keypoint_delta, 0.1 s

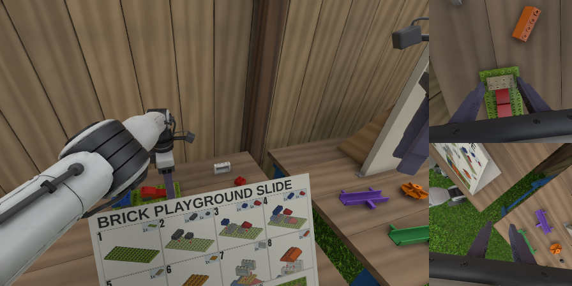R 346 228 287, 0 100 0, 50 0 86, 38. L -155 515 497, 0 100 0, 28 0 -96, 72. Base. Camera 551, 0 56 83, 100 0 0

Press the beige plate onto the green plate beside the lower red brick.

R500500500 L500501500490499533509500466
